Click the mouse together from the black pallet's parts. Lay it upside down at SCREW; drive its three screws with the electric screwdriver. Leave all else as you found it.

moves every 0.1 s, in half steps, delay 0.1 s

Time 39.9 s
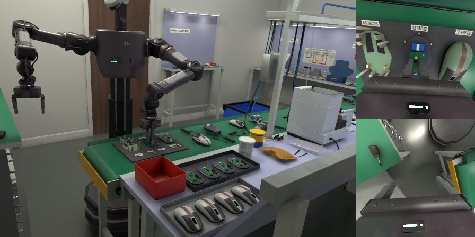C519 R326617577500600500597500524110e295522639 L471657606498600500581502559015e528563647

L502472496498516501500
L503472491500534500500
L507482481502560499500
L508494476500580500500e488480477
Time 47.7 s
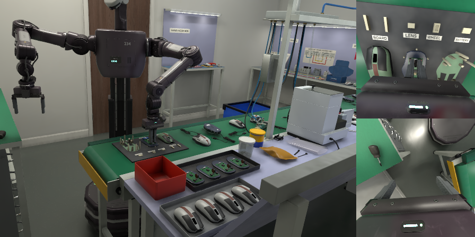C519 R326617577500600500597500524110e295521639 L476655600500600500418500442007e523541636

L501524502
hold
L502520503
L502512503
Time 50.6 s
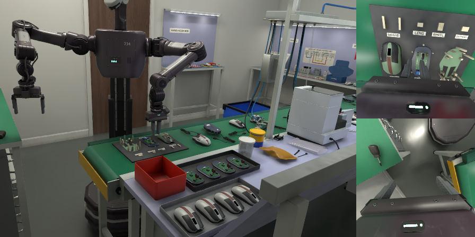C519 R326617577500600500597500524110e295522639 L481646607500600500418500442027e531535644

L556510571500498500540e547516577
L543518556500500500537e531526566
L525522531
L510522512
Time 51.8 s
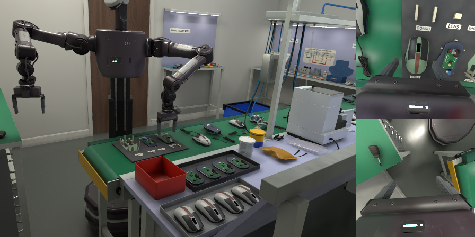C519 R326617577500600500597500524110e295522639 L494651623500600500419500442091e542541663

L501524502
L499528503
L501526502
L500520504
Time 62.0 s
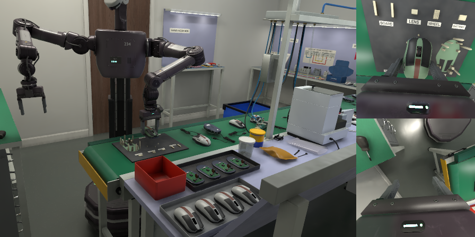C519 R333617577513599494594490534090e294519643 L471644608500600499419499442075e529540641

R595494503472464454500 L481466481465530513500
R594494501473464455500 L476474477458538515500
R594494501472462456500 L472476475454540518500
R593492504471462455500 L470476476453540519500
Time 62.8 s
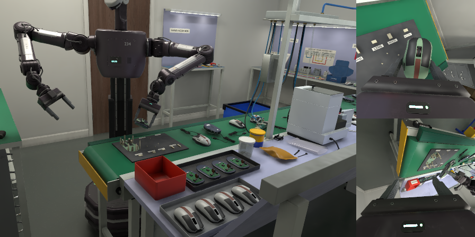C519 R373614578577562485542467584090e292527646 L461630599466581453408462502075e544542668

R586490508473464455500 L472470482451542520500e506516532
R585488510473464455500 L472468482451542520500e502524522
R584488512472464456500 L472470487453542519500e499528510
R582488513472466456500 L472468487453542519500
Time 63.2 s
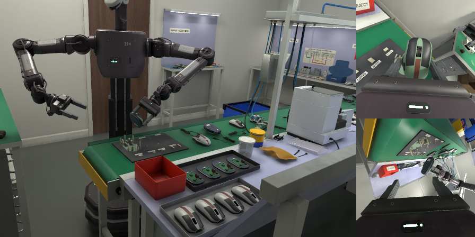C519 R392612579595530501507477597090e293549640 L454624594439555443420458544075e546545676

R580490513476468459500 L472470490453542519500
R575492513480474470500 L473468491454540518500
R569494515488484482500 L472470494454540518500
R564496518495492492500 L472468494454540518500
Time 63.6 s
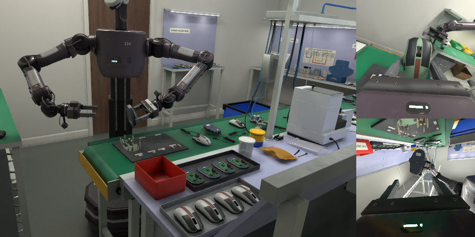C519 R410611581598503521479497598090e304568630 L448617591417526451445471578075e544550672

R560500519 L475470497456538517500
R560500519 L478476500465530513500
R556498516 L486484500478520510500
R544498512 L494492502489510505500
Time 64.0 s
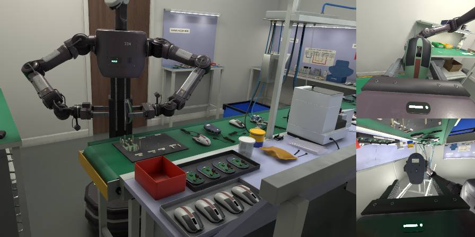C519 R423610585597499525475500597090e310574627 L443611590404503471471494596075e540556662

R530498509
R514498507
L499498503500500500500
hold
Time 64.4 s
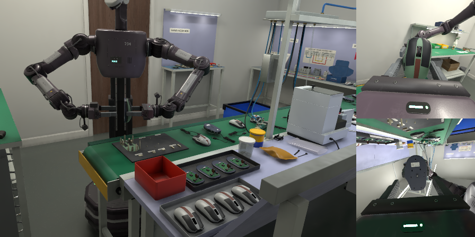C519 R431610587597500524476500597090e313577626 L442610590403500475475499597075e538557660

hold
hold
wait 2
R499498503
hold
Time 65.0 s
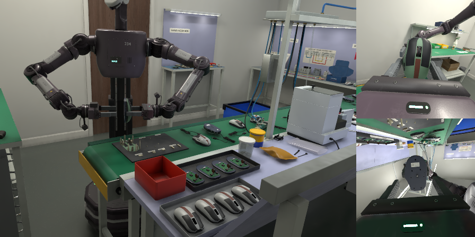C519 R430610587597500524476500597090e313577626 L442610590403500476476499597075e538557660

R499498503
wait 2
R510498505
R520498509501502502500
R531498511
R535500511
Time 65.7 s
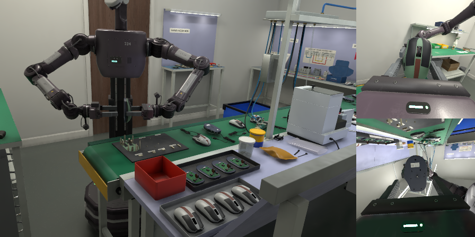C519 R432610587597500524476499597090e314578626 L442611590403500475475499597075e538557660

R535500511
R530498509
R522498508
R512498507
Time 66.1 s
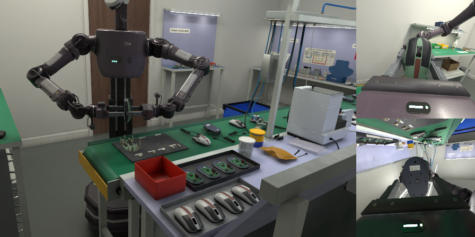C519 R440610589597500523477499597090e317581624 L442611590403500475475499597075e538557660

hold
hold
R498498501500500500494
hold
hold
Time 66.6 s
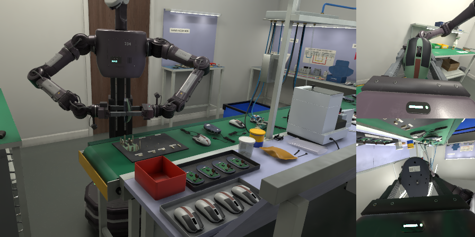C519 R441610590597500524476499597090e318582624 L442610590403500475475499597075e538557660

hold
R501500502500500500494
hold
R499498503500500500494
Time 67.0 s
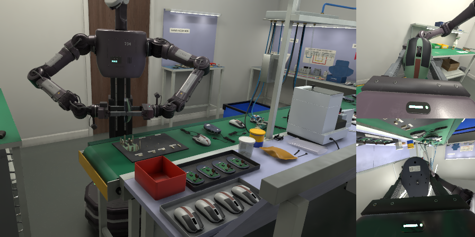C519 R441610590597500523477499597078e318582624 L442611590403500476476499597075e538557660

hold
hold
R499498503500500500494
hold
hold
L501500502500500500521
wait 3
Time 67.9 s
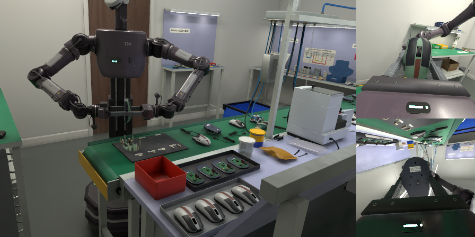C519 R442610589597501523477499597076e318582624 L442610590403499476476498597075e538557660

hold
hold
hold
hold
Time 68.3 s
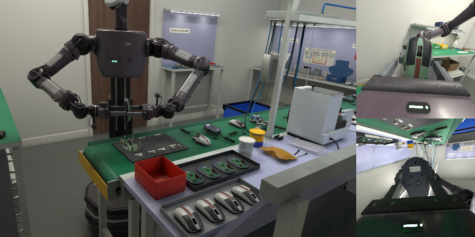C519 R442610590597500523477499597076e318582624 L442611590403500476476498597096e538557660

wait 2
L505498504
L516498506
L533498510
L549498513
L560500516
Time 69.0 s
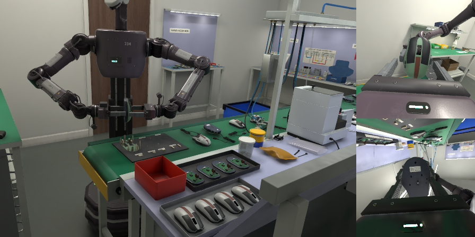C519 R441610589597500523477499597076e318582624 L446610591403500476476498597096e540556663

L561500518502498499500
R499500503496496500500 L557502515509490496496
R500502504488490503500 L553506509523480492500
R504504509477480508500 L549512502536470486500
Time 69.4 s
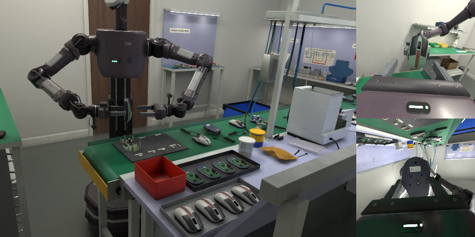C519 R442610590597501524476500597076e318581624 L459611594404502472472496596096e543553671

R505508511465470513500 L547514498543462482500
R505510511458462515500 L545516500546460482500
R505512511454460518500 L545516500547458481500
R505512511454460518500 L548516500547458481500
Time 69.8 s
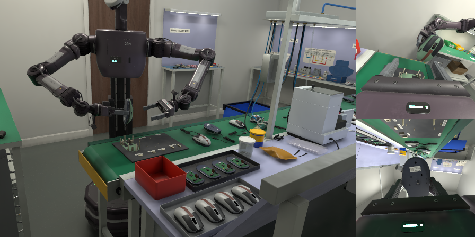C519 R443612591589517542455520587076e324574612 L470614593416524452447473580092e547546685

R502512511454460518500 L547516503547458481500
R501512509454458518500 L548516505547458481500
R502512506454458518500 L548516505547460481500
R502512503454460518500 L548516507547460481500
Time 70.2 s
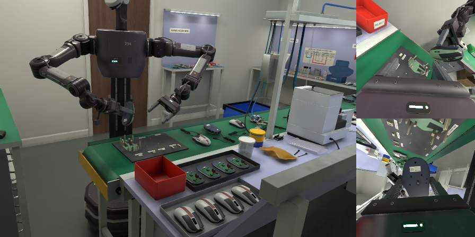C519 R444615593570545556428538559076e335562599 L481618594438554443421458545092e548541695

R501512502454460518500 L549516509547458481500
R501514502456460517500 L547514510547458481500
R503520501456460517500 L547514510547458481500
R504528500453460516500e567450485 L548514512547458481500e493472419
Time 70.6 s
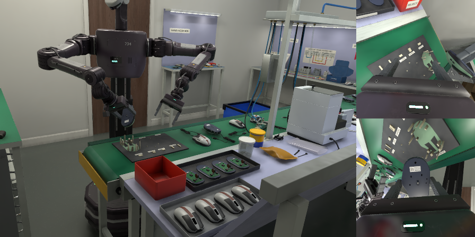C519 R445619593544572554411541519076e349549592 L492622595464580452408461503092e548539692

R504532500453460516500 L547512515547458481500
R506534498456460517500 L546510516549458480500
R508534497456460517500 L542510518550460482500
R508534497455462515500 L536508515542464485500
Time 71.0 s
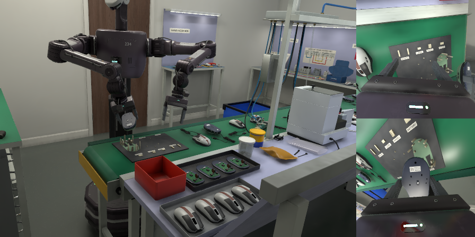C519 R446626593520591535407529478076e364540590 L503625598489596476410480462092e546534675

R508534497455462515500 L525504513531474489500
R506534498461466513500 L513502509519484493500
R504536500473476510500 L503500505
R502540499484488505500
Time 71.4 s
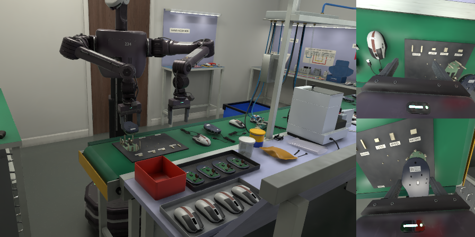C519 R449635592502600505417504444076e380536591 L510626600500600499419500441092e542531662

R498546501494496502500
R497540502
R497528499
R498516501
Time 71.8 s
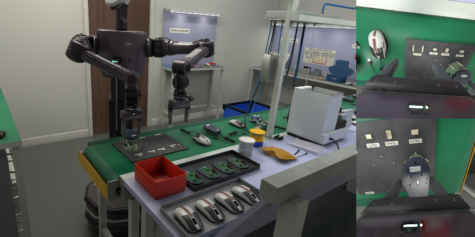C519 R449643591500600500419500441076e383540592 L509626600500600499419500441092e541531662

L498498504
hold
hold
hold
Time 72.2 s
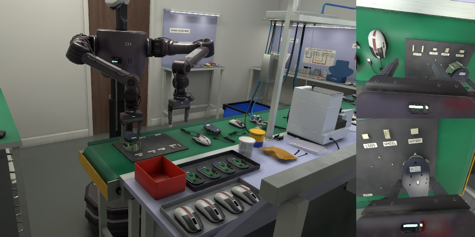C519 R449646591500600500419500441076e383541592 L509626600500600499419500442092e542531662

hold
hold
R496498500 L496498500
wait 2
L497498502
hold
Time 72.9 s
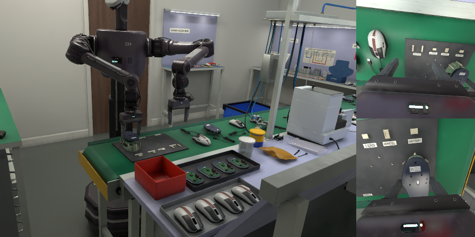C519 R449646591500600500419500442076e383541592 L509626600500600499419500442092e541531662

hold
R497500502
R498504501
R498510501
R499516503
R498516504
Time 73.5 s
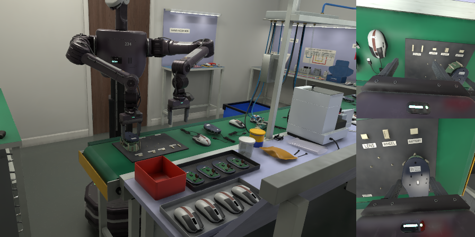C519 R449647591500600500419500442076e383542592 L509626600500600499419500442092e541531662

R497512502
R498508501
R498504501
hold
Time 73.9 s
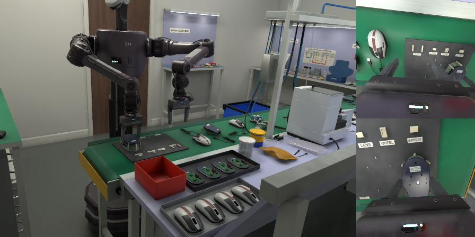C519 R449650591500600500419500442076e384544593 L509626600500600499419500442092e541531662

hold
R497498502498500501516
hold
hold
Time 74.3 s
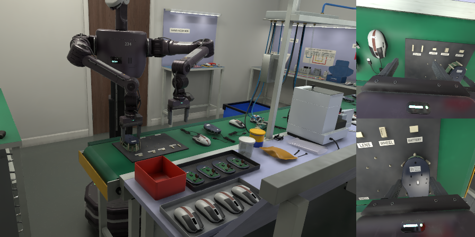C519 R449650591499600500419499441076e384544593 L509626600500600499419500442092e541531662

hold
hold
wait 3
R498498501
R498490501
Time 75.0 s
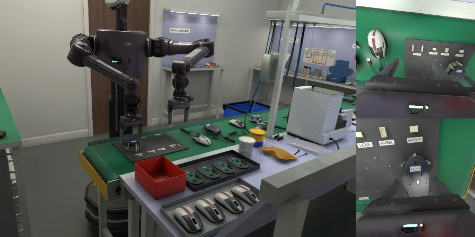C519 R449650591499600500419499441092e385544593 L509626600500600499419500442092e541531662

R498478501
R497462502
R497450502
R494444499
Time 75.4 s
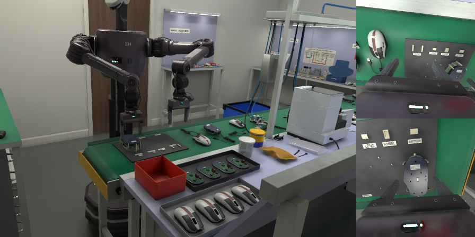C519 R449644591500600499419499441092e384541592 L509626600500600499419500442092e541531662

R488442493e485458495
R476442485499500498500e473458496
R463442476497498495518 L496498500
R446452461487498487500 L478498495
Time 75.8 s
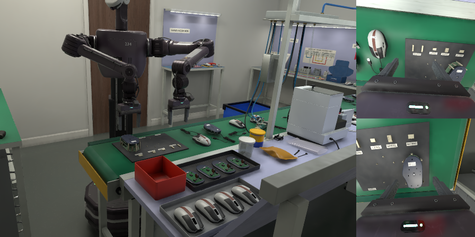C519 R445632588501600499419500441092e379533591 L509626600500600499419500442092e541531662

R435464447475496480500 L456498488
R427476438467496474500 L430500481e469494444
R426480433462494467500 L411502472
R426480433460494464500 L401502469
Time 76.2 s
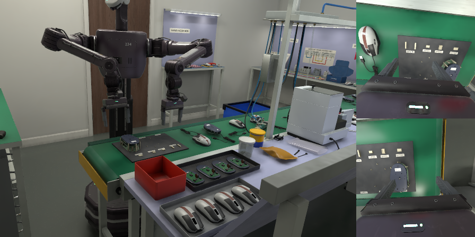C519 R432625576517596479421501439110e356527591 L498627596500600499419500442092e538531655

R426478433458496465500 L399502470
R425476436458496465500e354526573 L399502470e433494426
R427476438458494465500e363542591 L399502470e425484427
R425474436458494465500e381558600 L401502469500500500500e424494435
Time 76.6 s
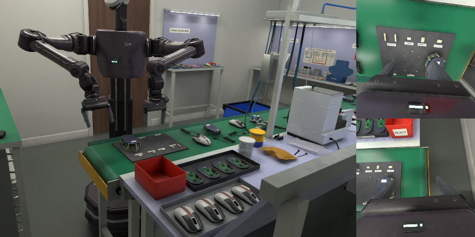C519 R416620561543578453424503435110e322531602 L476627589500600500419500442092e526531639

R423474436458496465500e410558596 L405504471e424510442
R422472434458496465500e440540577 L419512474e435516454
R428472440459494467500 L440522481e445520466
R446476454467496474500 L470536491e465524480
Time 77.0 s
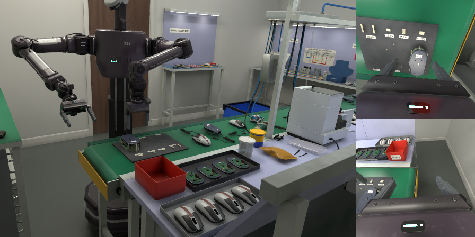C519 R398615547560547436426502432110e301541623 L456630582501600500419501442092e510531627

R466484470477498484500 L492550498e482526488
R487492487487498491500 L503556501
L504552502
R501498502 L502540503
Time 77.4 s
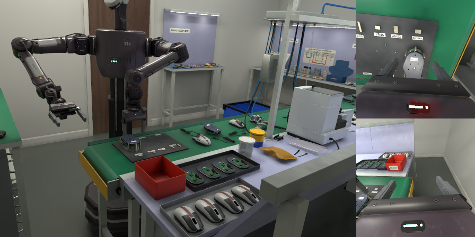C519 R392612541566531431428500431110e299543626 L454642581500600500419501442092e505539624

L499526503
L500512504
hold
hold
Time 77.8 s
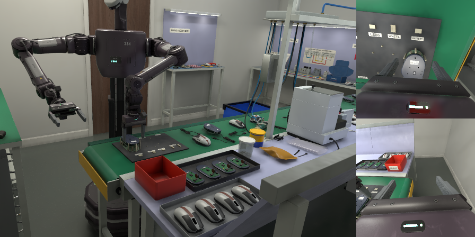C519 R392612541566531431428500431110e299544626 L454646581500600500419500442092e504541623

hold
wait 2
R505496504 L504498502
hold
hold
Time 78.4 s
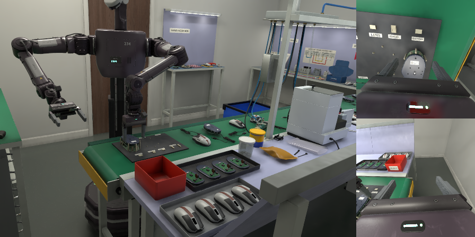C519 R392612541566531431428500431110e299544626 L454646581500600500419500442092e504541623

L502500503
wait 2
L501502502
L501508502
L502518503
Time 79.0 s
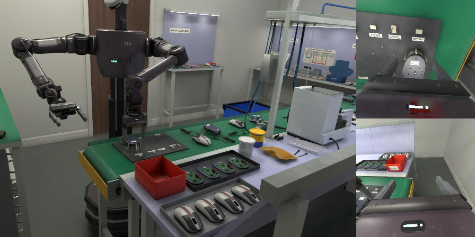C519 R392612541566531431428500431110e300544626 L454646581500600500419500442092e504541623

L502524503
L502532503
L501536502
L501534502
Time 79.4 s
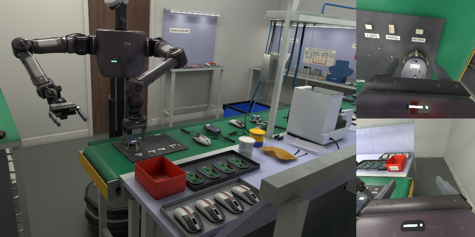C519 R392612541566531431428500431110e300544626 L455651581500600500419500442092e503544623

L501530502
L499520503
L501510502498500501460
L502504503498500501460
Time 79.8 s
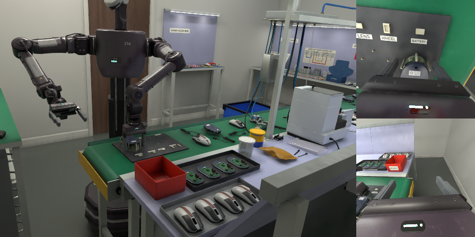C519 R392612541566531431428500431110e300544626 L454658581500600500419500442092e501548623

L502500503500500500460
hold
L501498502500500500460
L502498503500500500460
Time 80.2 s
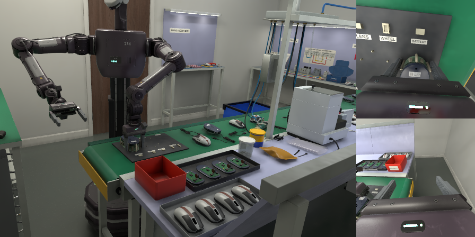C519 R392612541566531431428500431110e300544626 L454659581500600500419500442071e501549623

L502498503500500500490
R502498503 L502498503500500500490
L502498503500500500490
L502496503
L502494503
L502484503
L502472503
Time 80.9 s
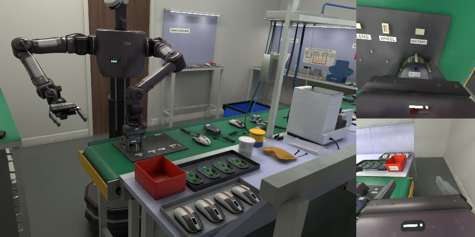C519 R392612541566531431428500431110e300544626 L454659581500600500419500442071e501548623

L501456502
L502444503
L500434504
L503438505504498495500
